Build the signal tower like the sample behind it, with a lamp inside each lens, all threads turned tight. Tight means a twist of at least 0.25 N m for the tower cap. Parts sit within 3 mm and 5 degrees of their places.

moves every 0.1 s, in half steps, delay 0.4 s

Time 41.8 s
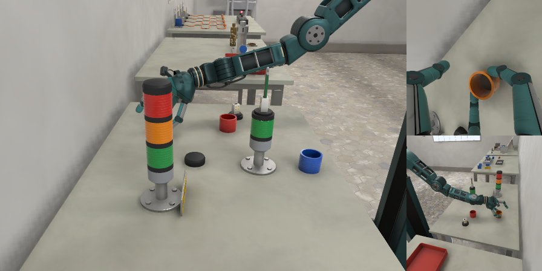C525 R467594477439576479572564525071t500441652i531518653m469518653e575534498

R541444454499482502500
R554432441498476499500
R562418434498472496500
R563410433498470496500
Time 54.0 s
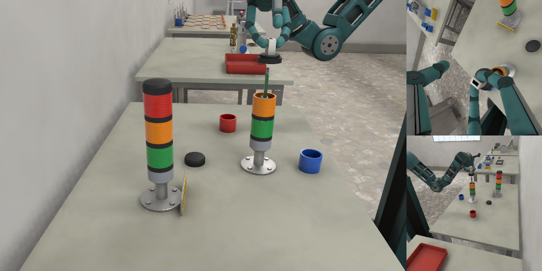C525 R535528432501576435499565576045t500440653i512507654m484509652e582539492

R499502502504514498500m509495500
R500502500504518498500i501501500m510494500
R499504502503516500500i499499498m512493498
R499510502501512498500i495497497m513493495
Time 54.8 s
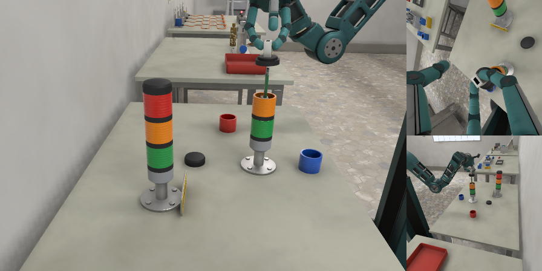C525 R534529432494578438510562577045t500440653i518510654m490506655e585542492

R500526500m496502499
R500534500m495503498
R500546500m493504499
R499548502m499501497
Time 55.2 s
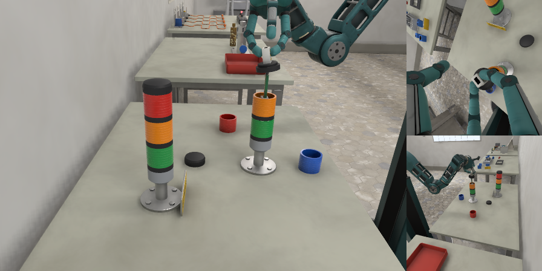C525 R534534432493578438511562577044t500440653i517510654m490506653e588544492

R499540502m505497498
R500530500m511494498
R502522501
R500510500m507496500
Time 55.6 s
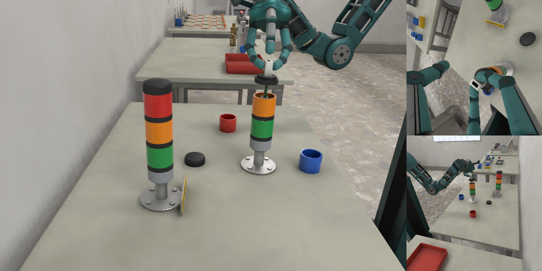C525 R534542432493578438511562577046t500440653i511506651m482511652e593546493

Rm510494499
Rm513493497
R499500502m515492495
Rm518490491
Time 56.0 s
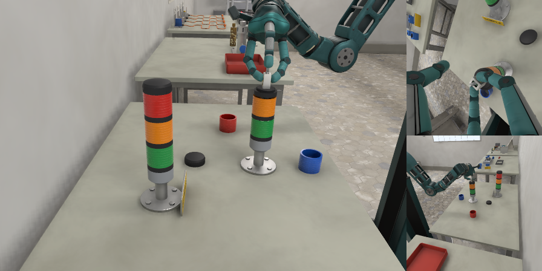C525 R534547432493578438511562577045t500440653i512507652m484509654e595548494

R497500500500494500500
R496500499500490500500
R494500501500488500500
R494500501499486502500
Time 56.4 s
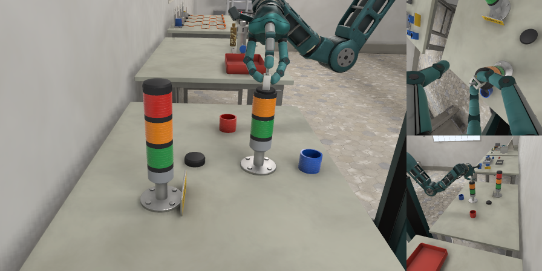C525 R535547432494578438511562577044t500440653i513508652m485508655e595548494

R496500499500486503500
R494500501502486501500
hold
hold
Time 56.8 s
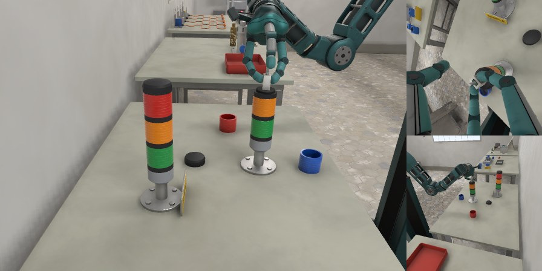C525 R535547432499578437504563578044t500440653i513508653m486508655e592546493

hold
Ri509505500m490506501
Ri510506499m488507500
Ri509505498m490506499
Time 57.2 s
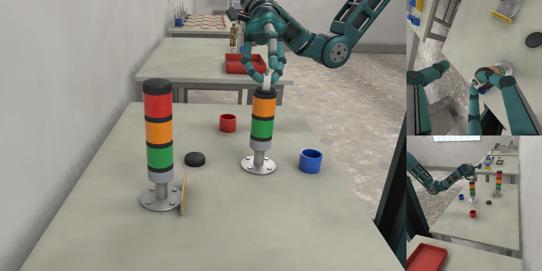C525 R535547432503578438499562578044t500440653i514508653m486508655e590544493

Ri511507499m489506499
Ri514508501m488507499
Ri516509502m487507499
Ri515508501m487507499
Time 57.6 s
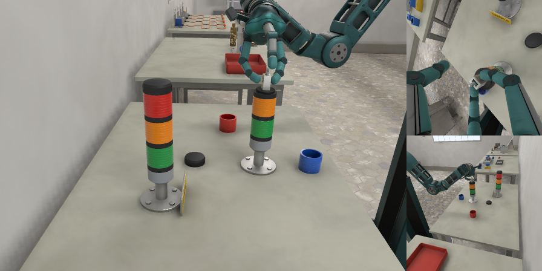C525 R534547432503578438499562578057t500440653i521512651m477513655e589544493

Rm490506499
hold
Rm497502499
hold
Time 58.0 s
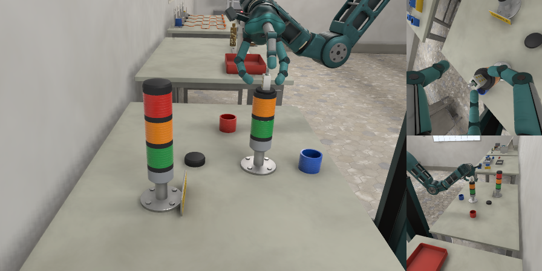C525 R534547432502578438499562578079t500440653i537521653m464521654e589544493

hold
R501482498
R499470504498502499500
R487482526500516497500
R476508553501534493500
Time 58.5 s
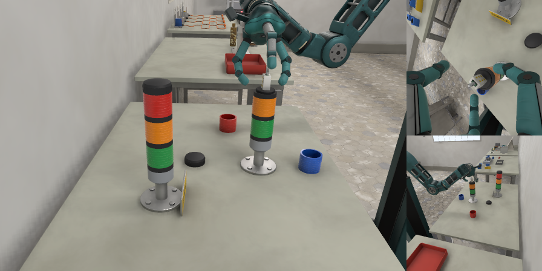C525 R534547432503578438499562578087t500440653i542524652m458524653e589544493

R469540572500550490500
R466566582497560490500
R468582586498566493500
R471586589498568496500
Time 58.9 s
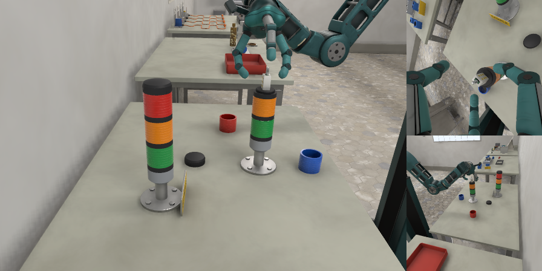C525 R532544436499578438506562578087t500440653i542524652m458524652e590545495

R477584591500566500500
R483584593503564502500
R490580597506564505500
R496574596508560509500
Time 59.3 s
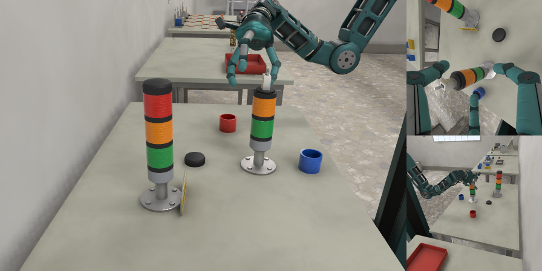C525 R525558453477578442543562566087t500440653i542524652m458524652e608553501

R502562585508550509500
R503552571508540509500
R500540548508528506500
R496530528505518504500
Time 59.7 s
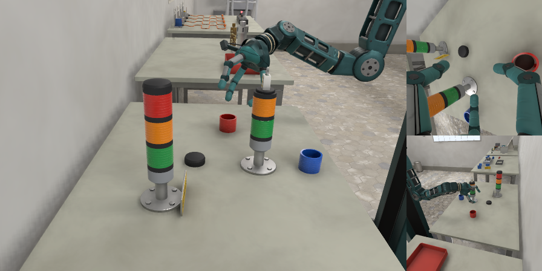C525 R522575474452578460567562541087t500440653i542524652m458524652e627557502

R496516512
hold
hold
hold
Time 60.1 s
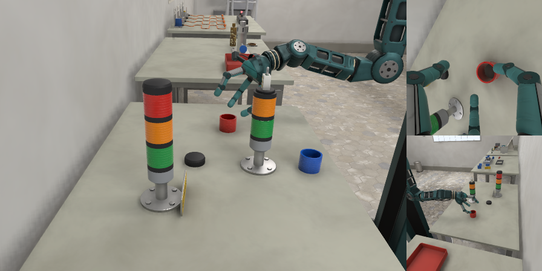C525 R522584487441577476572564527087t500440653i542524652m458524652e635557502

R495508496
R489518494
R482526494
R481528492
R483526492
